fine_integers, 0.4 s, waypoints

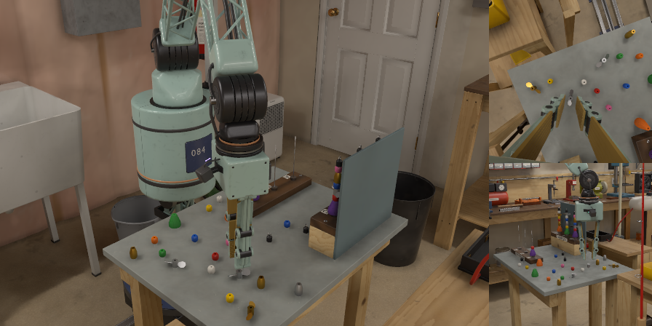R 736 -424 65, 0 0 -100, -88 47 0, 30. Camera 1332 -1043 682, -62 66 -43, 73 69 1
73625,-42426,6519,-16184,26919,71,2994

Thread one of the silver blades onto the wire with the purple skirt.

73598,-42424,2476,-16186,26912,38,2994
